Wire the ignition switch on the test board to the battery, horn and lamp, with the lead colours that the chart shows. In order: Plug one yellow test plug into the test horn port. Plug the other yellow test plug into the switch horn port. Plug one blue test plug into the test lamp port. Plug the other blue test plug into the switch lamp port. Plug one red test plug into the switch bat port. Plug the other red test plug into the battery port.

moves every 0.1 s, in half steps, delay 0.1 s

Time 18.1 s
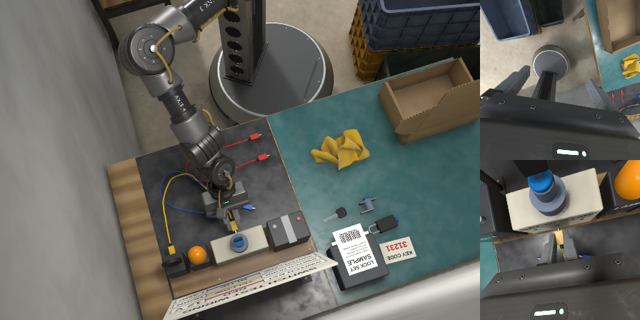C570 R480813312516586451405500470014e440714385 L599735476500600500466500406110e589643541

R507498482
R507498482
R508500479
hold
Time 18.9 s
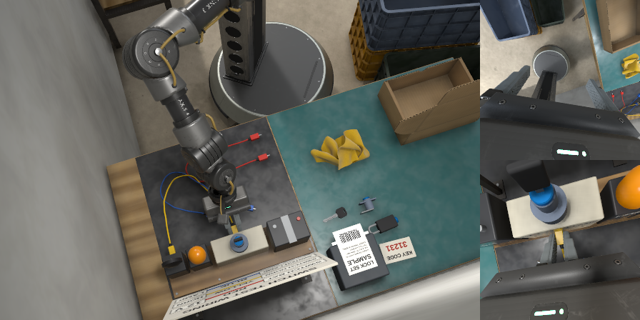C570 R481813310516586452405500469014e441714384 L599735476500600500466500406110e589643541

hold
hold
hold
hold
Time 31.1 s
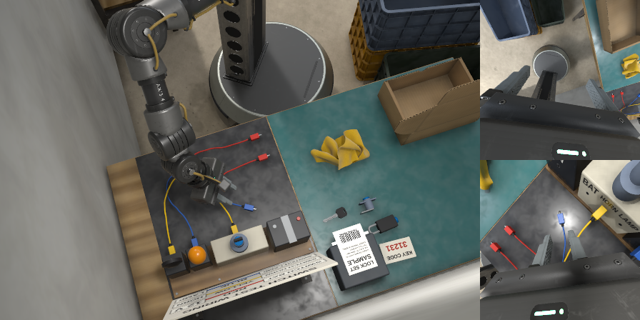C570 R479808333548587488475500403032e437705391 L599735476500600500466500406110e589643541

Re494508505
hold
hold
hold
R515512493
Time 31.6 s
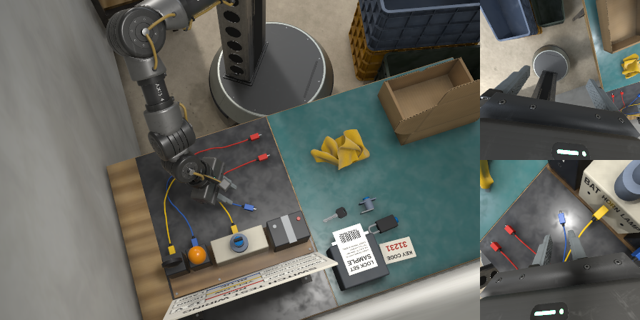C570 R479808333548587488474501403032e436706391 L599735476500600500466500406110e589643541

R527528488499500503500
R540544482500498504500
R544554480501498506500
R538550483
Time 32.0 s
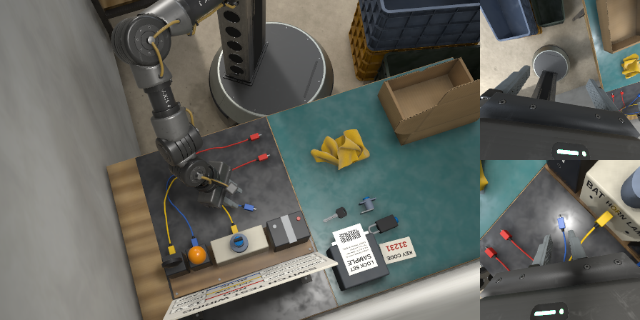C570 R485814330547588488475500403032e441711385 L599735476500600500466500406110e589643541

R530542489
R515528495501502502500
R510518498
R504508500
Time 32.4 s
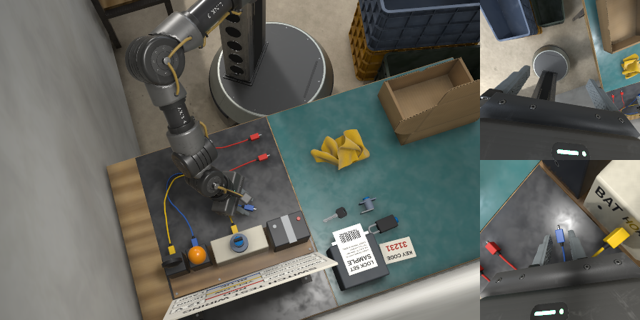C570 R490822328545588489475500403032e445715380 L599735476500600500466500406110e589643541

R503504501
R500502500
hold
hold
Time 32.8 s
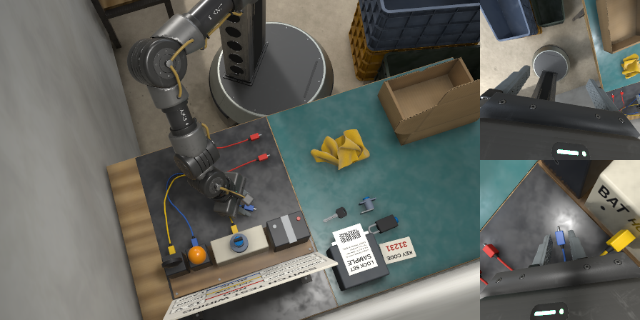C570 R490823328545589489475500403032e445716380 L599735476500600500466500406110e589643541

R501498502500500500468
hold
R500500500
hold
hold
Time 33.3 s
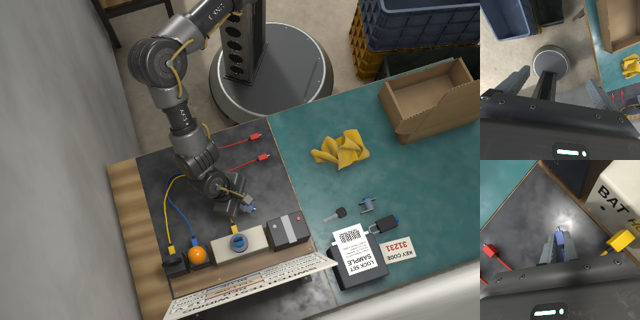C570 R490823328545589489475500403014e445716380 L599735476500600500466500406110e589643541

hold
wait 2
R497482499
R495464498
R489446494500510500500
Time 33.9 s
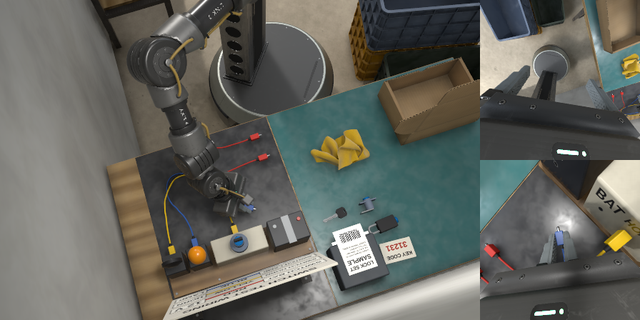C570 R490820327545589488475500403014e444713381 L599735476500600500466500406110e589643541

R483440490500520500500
R476442486500530500500
R472452486500534500500e468482536
R471464484499538498500
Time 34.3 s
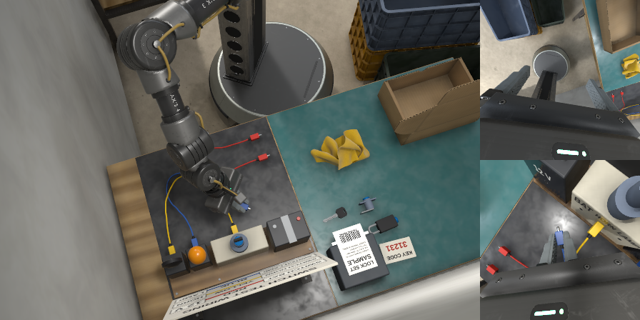C570 R485809325542589480457500410014e439708387 L599735476500600500466500406110e589643541

R470472483499540498500
R471480484500538500500
R473486484501538502500
R472490482500540500500
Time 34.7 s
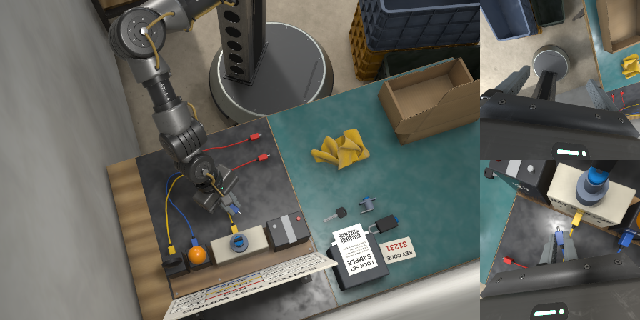C570 R479804322535588470435500424014e435707391 L599735476500600500466500406110e589643541

R470496483500540500500
R471500484498538501500
R471504484498538501500
R471510484500538500500
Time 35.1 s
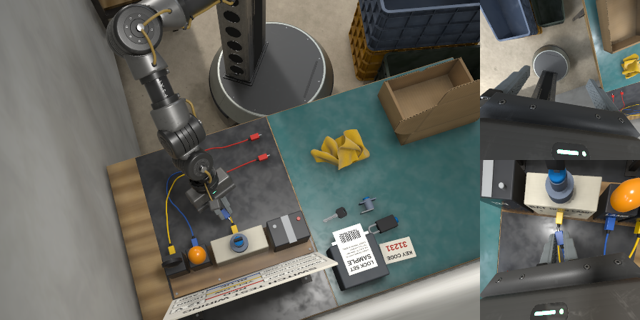C570 R474804318526588461417500445014e434707393 L599735476500600500466500406110e589643541

R472516482500538500500
R477520484501534502500e503520492
R483524486501528502500
R488526488500516500500
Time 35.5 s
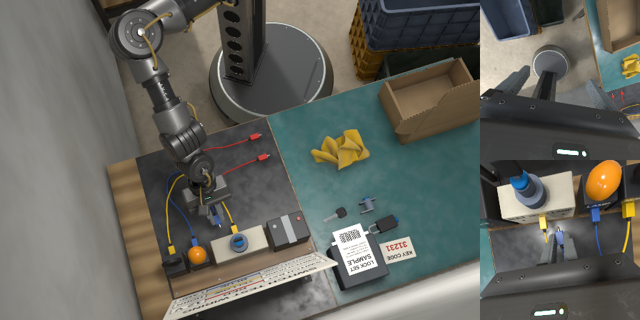C570 R469808315516589456406500466014e434711391 L599735476500600500466500406110e589643541

R493526490
R498520495498502501500
R499510498
hold
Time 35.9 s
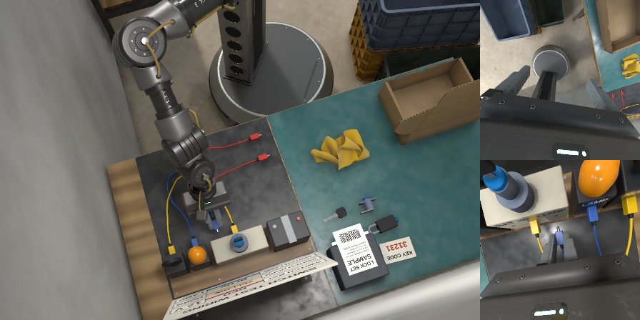C570 R468812313514588455405500469014e435714390 L599735476500600500466500406110e589643541

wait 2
R500500500
R502500495
R507500486502500499500
R509500481
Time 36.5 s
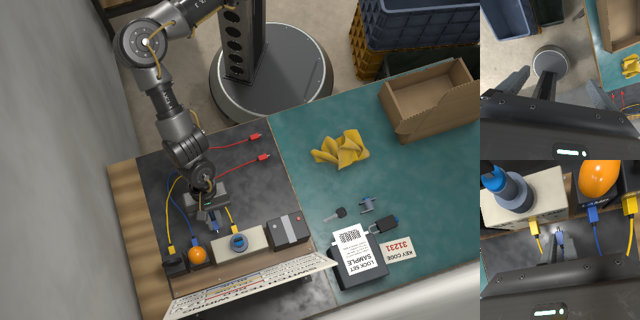C570 R468812312514588455405500469014e436714389 L599735476500600500466500406110e589643541

R506500480
R505500482
R504498485
R504498485
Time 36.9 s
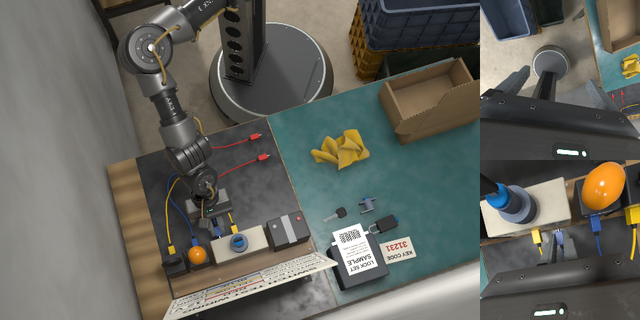C570 R470813308515589456405500469014e439715386 L599735476500600500466500406110e589643541

R506498484
R508502479
R508502479
R507502482
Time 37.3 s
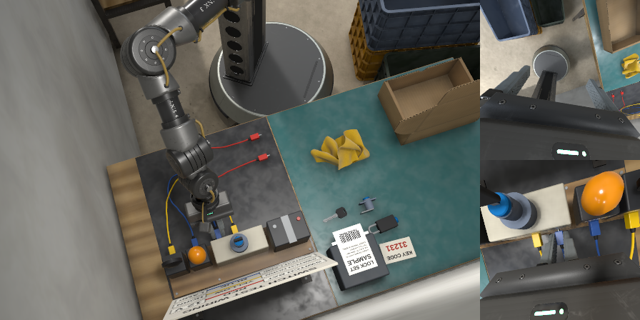C570 R470812307514589457405500469014e441715384 L599735477500600500466500406110e589643541

R507502482
R505502491
R501502502
R500500504
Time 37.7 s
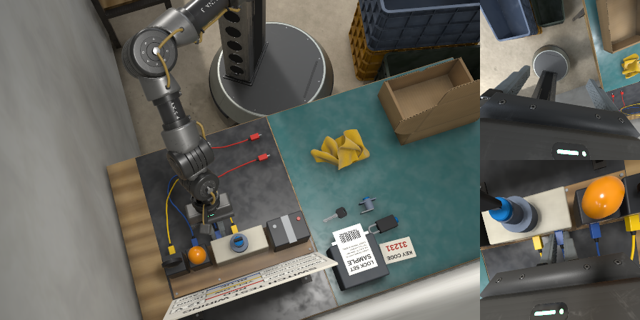C570 R470812306514589456405500470014e441715384 L599735477500600500466500406110e589643541

hold
hold
R502500505
hold
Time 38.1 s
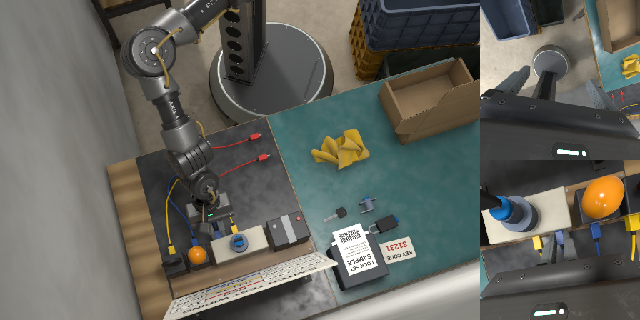C570 R470812306514588455405500470014e440715385 L599735476500600500466500406110e589643541

R502500505500500500518
hold
hold
R502500504502498499500
hold
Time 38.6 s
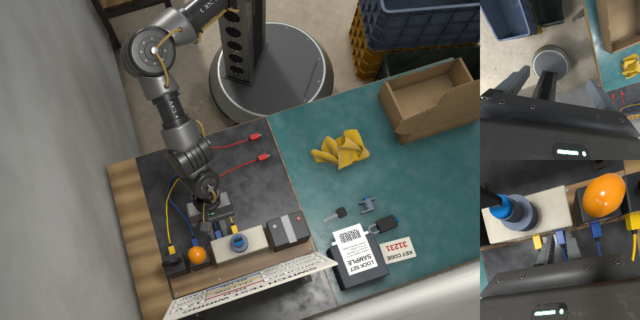C570 R470812307514588455405500470032e440715385 L599735476500600500466500406110e589643541

hold
R499498503
R500486511
R502474519500496500500
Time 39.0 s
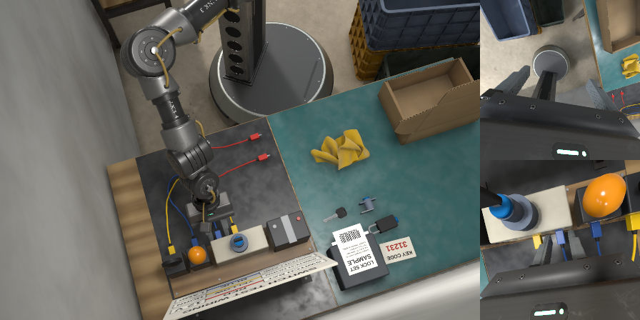C570 R470812307515588456405500469032e439714385 L599735476500600500466500406110e589643541

R505472526500486500500e480482524
R508476532500476500500e480484524
R511480535500468500500e479482527
R513484538500464500500
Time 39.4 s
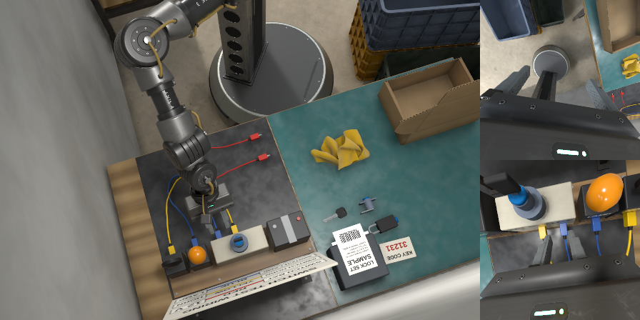C570 R471807312519588457409500459032e436711390 L599735476500600500466500406110e589643541

R516486541499462498500
R517488543499462498500
R517490543499460498500
R517492543499460498500
